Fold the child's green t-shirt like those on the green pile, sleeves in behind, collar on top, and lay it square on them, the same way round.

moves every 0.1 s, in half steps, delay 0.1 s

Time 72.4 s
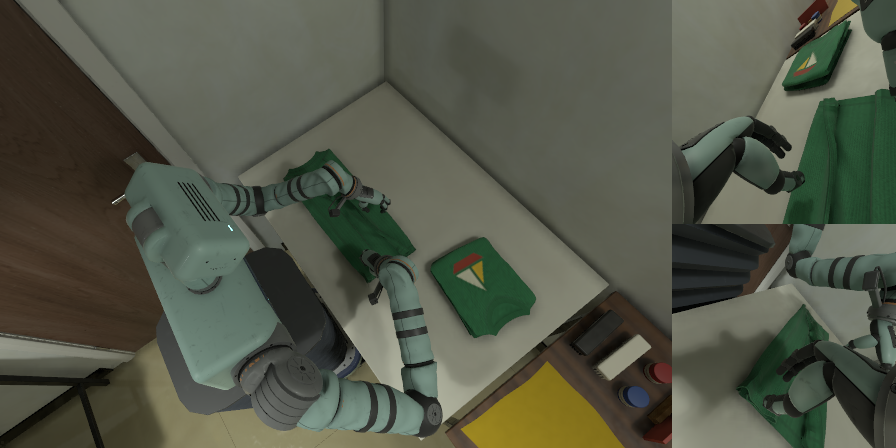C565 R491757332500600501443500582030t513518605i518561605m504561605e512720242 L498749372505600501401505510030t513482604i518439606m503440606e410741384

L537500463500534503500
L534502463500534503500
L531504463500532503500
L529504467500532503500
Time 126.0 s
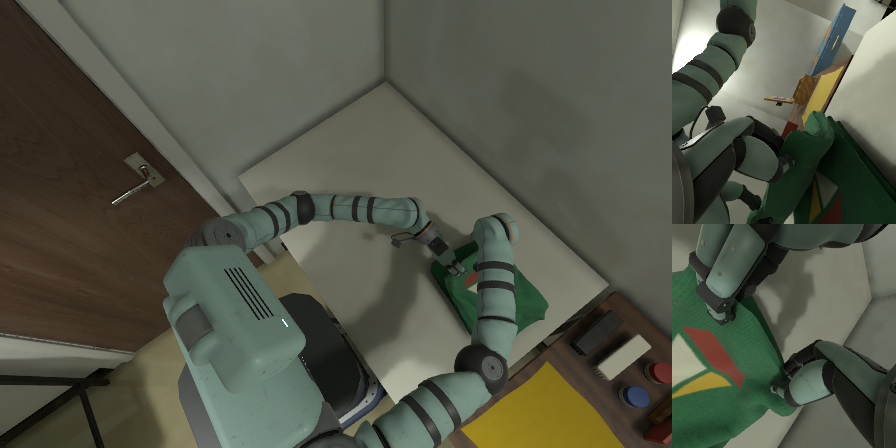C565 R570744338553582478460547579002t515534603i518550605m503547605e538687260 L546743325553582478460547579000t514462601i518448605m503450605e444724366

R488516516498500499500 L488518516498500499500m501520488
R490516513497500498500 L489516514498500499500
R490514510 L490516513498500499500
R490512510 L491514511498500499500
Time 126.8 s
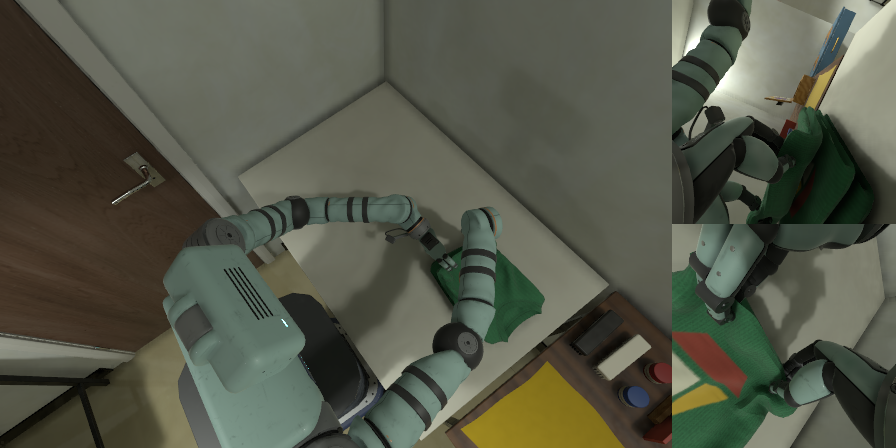C565 R567751343554580475461550577002t515534603i518550605m503547605e530690270 L543750331555580475461551577000t514462601i518448605m504450605e439728365

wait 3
R498496496 L500498497
R499496494 L501498496
hold
hold
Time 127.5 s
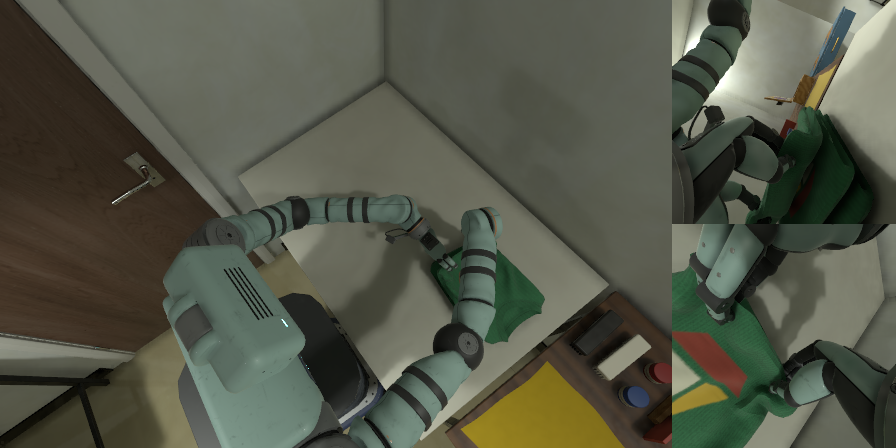C565 R567751343554580475461550577002t515534603i518550605m503547605e530690270 L543751330555580475461550577000t514462601i518448605m504450605e440728365

hold
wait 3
R498498499501502498500 L497498500
R497500500 L498500503498500499500
R495502503 L496502505497502498500
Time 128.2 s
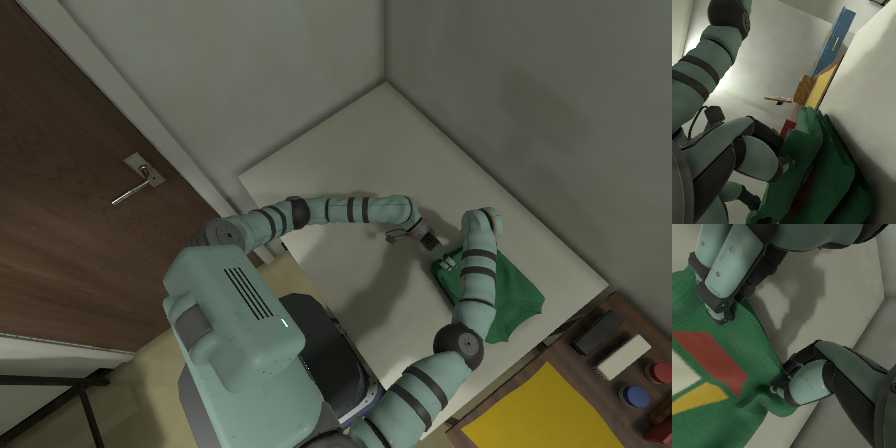C565 R567751343554580475461550577002t515534603i518550605m503547605e530690270 L543751330555580475461550577000t514462601i518448605m504450605e440728365

R495502503501500498500 L495504506497502498500
R495502503502500497500 L494504508496500499500
R495504503 L494504508496502499500
R493504505501502498500 L497504508497502498500
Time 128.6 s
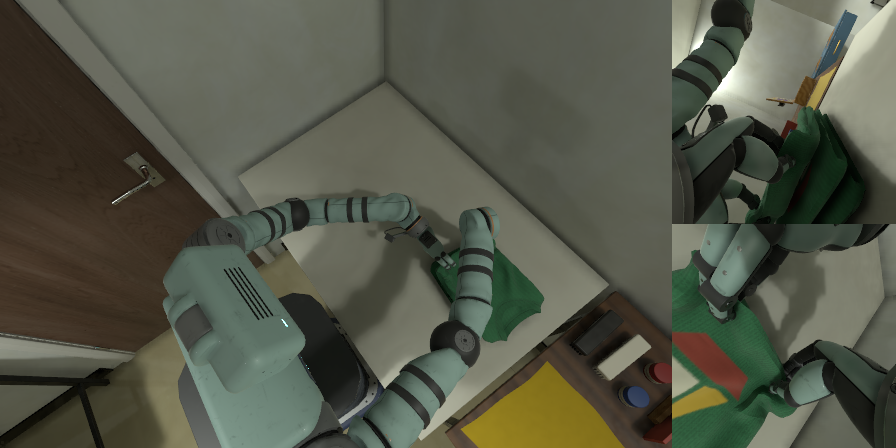C565 R567752345555580476462550578002t515534603i518550605m503547605e529691271 L542752332555579472462553576000t514462601i518448605m504450605e439730364

R493504505502502497500 L497506508497502498500
R495504503 L494506508497502498500
R495504503501500498500 L495504506
R495502503501500498500 L495502506498500499500
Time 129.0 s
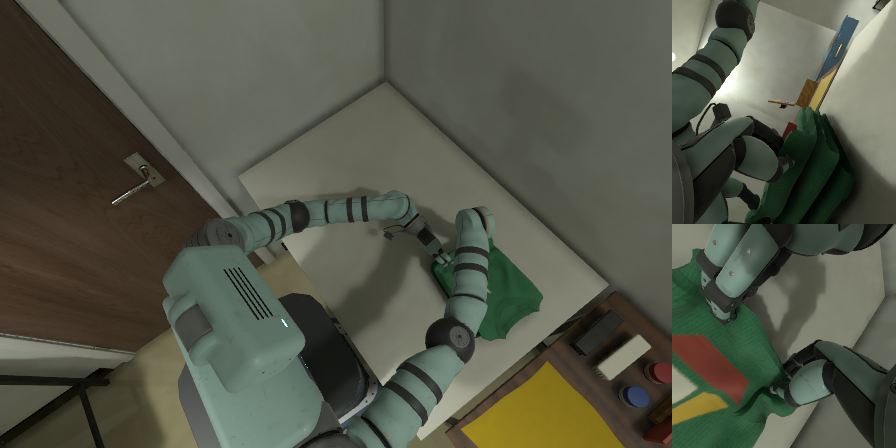C565 R566754346556579476463550579002t515534603i518549605m503548605e527691273 L542754334556577469465556575000t514462601i518448605m504450605e438731363

R496500502501500498500 L496502505496500499500
R496500499t508546460
Rt507545462i498465476 Lt508461466i498536476
Rt505537475i499474485m501488492 Lt505470480i498528485m501513493
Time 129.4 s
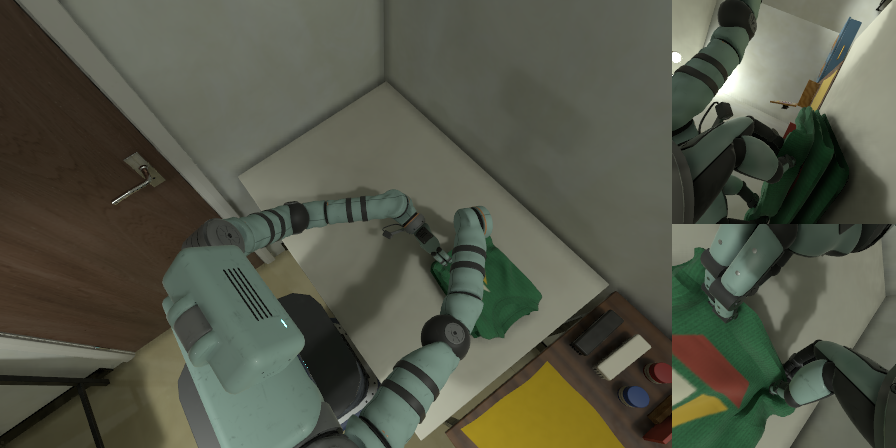C565 R565754347557579476464550579002t515534603i518549605m503548605e525692274 L541755335556576467465558574000t514462601i518448605m504450605e438731362

Rt500509496i500494497m500501498 Lt501496498i499508496m500500498
Rt498487501i500510500m500511500 Lt499517503i500493500m499491500
Rt498483501i500511500m500512500 Lt499521503i500491500m498490500
Rt498482501i500512500m500511500 L498496499t499522502i500489500m499491500
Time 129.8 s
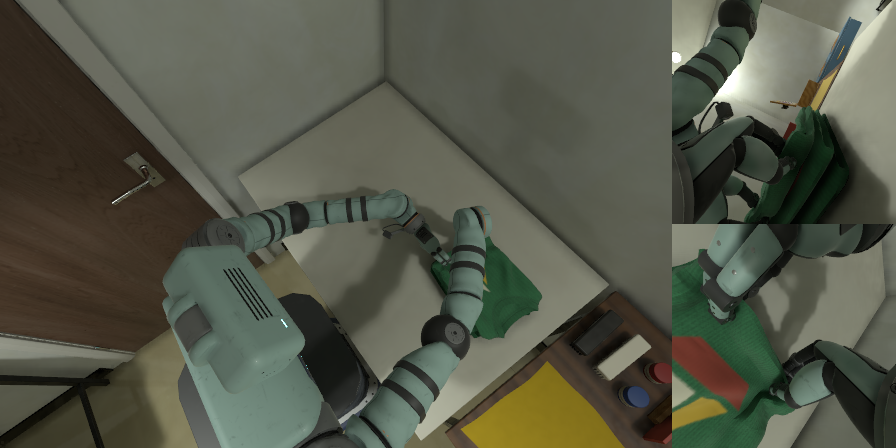C565 R565755347557579476464550579008t514532603i518552605m503553605e525692274 L541755335556576467465558574006t514466602i517448605m504447605e438731362

Rt499490500i500505500m500504500 Lt499511501i500495500m500496500
Rt500498500i500501500 Lt500502500i500499500
Rm500499500 Lm500501500
Ri500499500m500499500 Lm500501500
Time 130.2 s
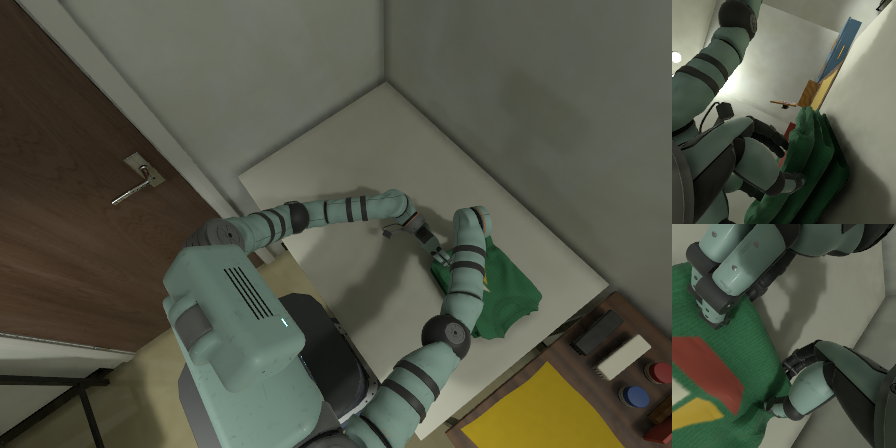C565 R565755348557579476464550579032t512517604i518561605m503561605e525692274 L541755335556576467465558574032t513483604i518439605m503439605e438731362

Rt501503500 Lt500499500
Rt501512498i500493499m500496499
Rt502521495i500487497m500493498
Rt502520494i500487497m500493498
Rt501509498i500494499
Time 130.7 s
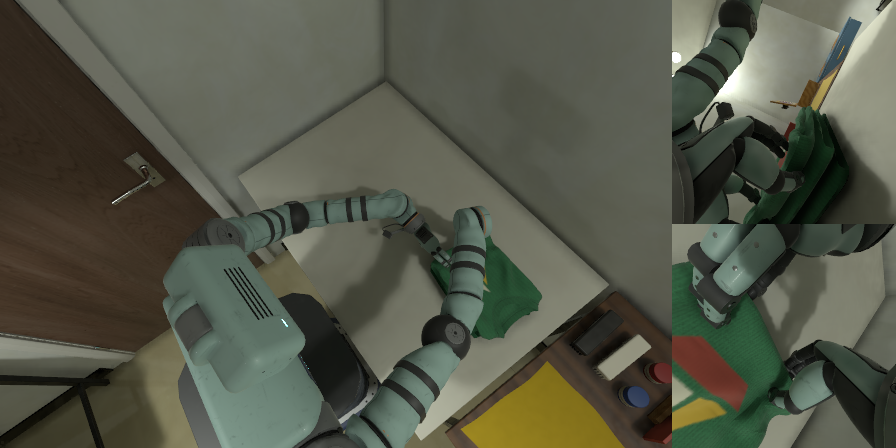C565 R565755348557579476464550579008t514533601i518551603m503555604e525692274 L541755335556576467465558574030t513482604i518439605m503439605e438731362

Rt500500501i500499500m500498500
R498496493t499498501i500500501m500499501
Rt499498501i500500501
R498496496t499498501
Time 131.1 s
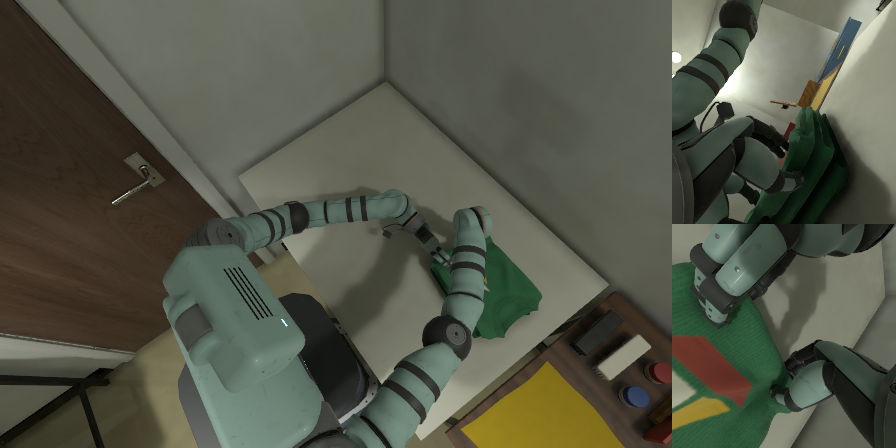C565 R565755347557579476464550579010t513531603i518552604m503554604e526692274 L541755335556576467465558574030t513482604i518439605m503439605e438731362

Rt500498501
Rt500498501i499500500
Ri500501500 Lt500503500i500497500m500497500
Rt500496501i500503501m500502501 L500498497503502500500
Rt500491501i500507501m500506501 Lm500497500
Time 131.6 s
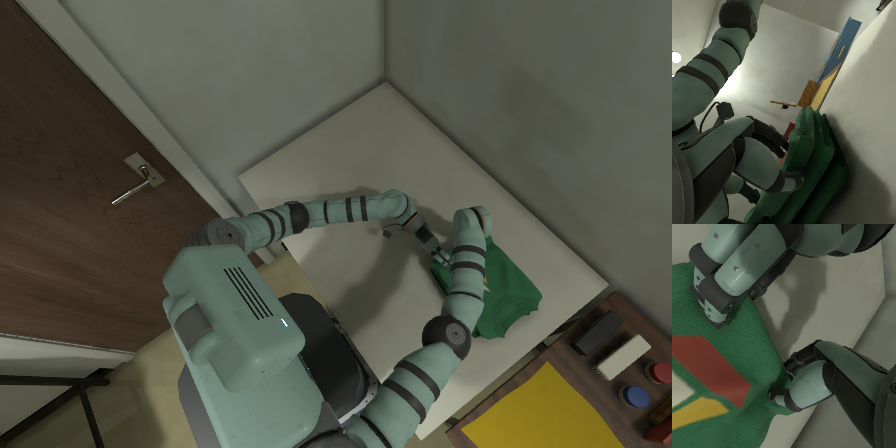C565 R565755347557579476464550579012t513528604i517553605m503554604e526692274 L541755335556576467465558574031t513483604i518438605m503439605e438731362

R497496498501500498500t500488500i500510500m500510500 L497498500
R496496499503500500500t500490500m500508500 L496498502
R493496502504500501500i500505500 L496498505
R492494504504500501500 L495498506
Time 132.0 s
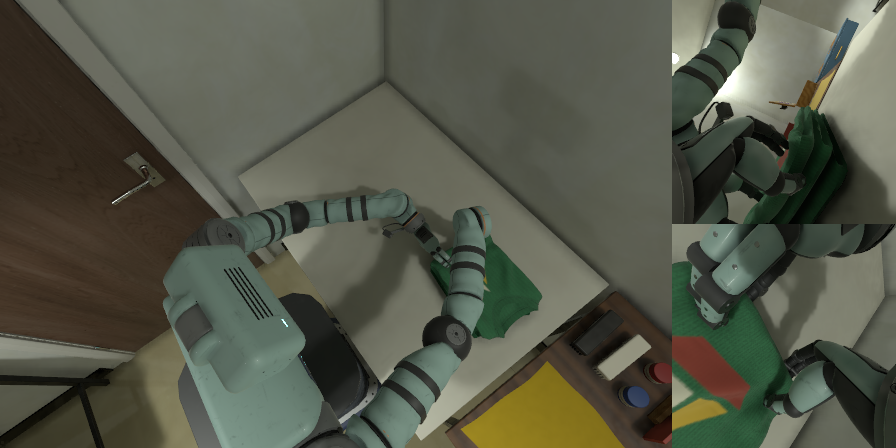C565 R565755348557579477464549579033t513517604i518563605m503563605e526692274 L541755336556576468466557575036t513485604i518436605m503436605e438731363

R492494504506500502500 L494498508
R492496507506498502500t500499500 L494498508502500501500
R492496507506498502500 L493498509
R489496507507500501500 L491496511
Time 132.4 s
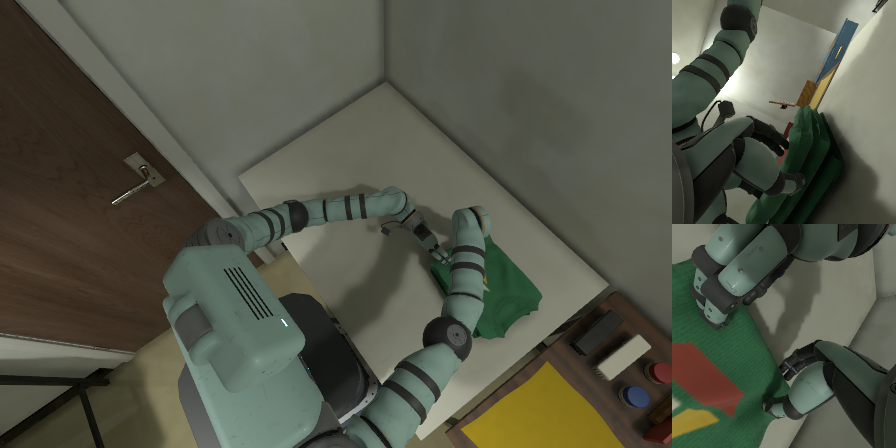C565 R564754350556580481463545581036t513515604i517564606m503564605e526692274 L540756338556577468466556575036t513485604i518436605m503436605e437731364

R489496507507500501500 L490496510503500500500
R490496510509498502500 L489496511
R489496511510498503500 L489496514502500501500
R487494513512500501500 L489498517503500502500
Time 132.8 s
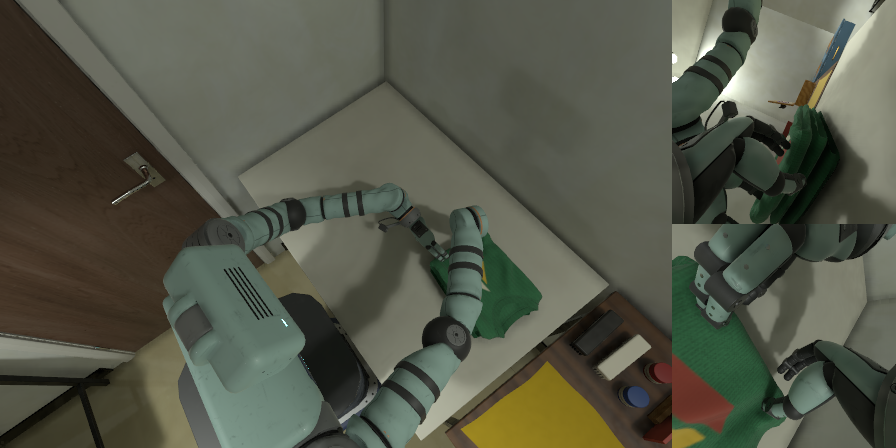C565 R562754353555582486462540583037t513515604i517564606m503564605e526693273 L537755341556577469466555576036t513485604i518436605m503436605e435730365

R486494515512500501500 L488496519
R485496513513498503500 L488494516503500500500
R486494512512498501500 L487494513504500501500
R490492510510500503500 L489494511505500504500
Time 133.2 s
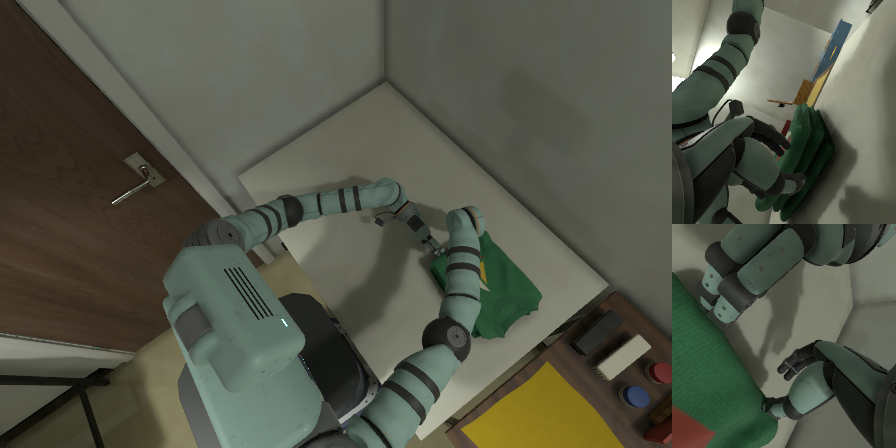C565 R559754358554584494461532586037t513515604i517564606m503564605e526694273 L535755346555578471465553577036t513485604i518436605m503436605e433729368

R488488509509500505500 L489486511505500504500
R485482506508500503500e507492498 L488478509506500502500
R486478505506500502500 L488474506506500502500
R489474501506500502500 L486470505506500502500
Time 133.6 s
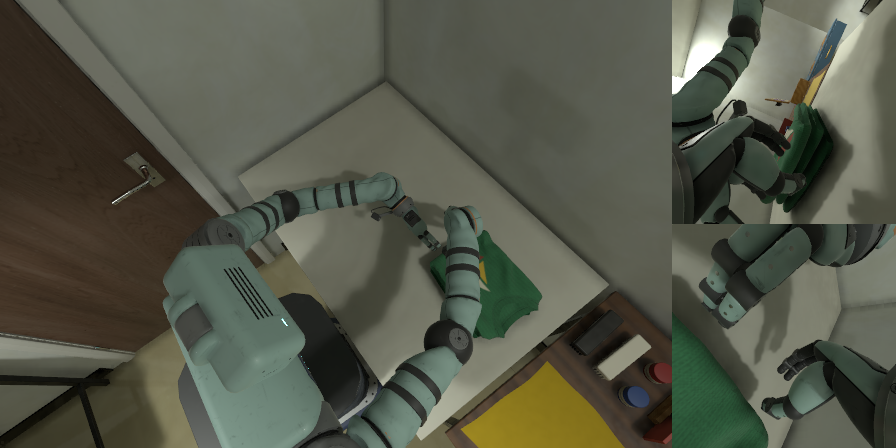C565 R556752360552585499460525588037t513515604i517564606m503564605e528693272 L532752349553581474464549579036t513485604i518436605m503436605e431727371

R488472499508500503500 L489468501504500501500
R490474497506500502500 L491470498504500501500
R490472497504500501500 L491470498506500502500
R490470497 L491470495506500505500
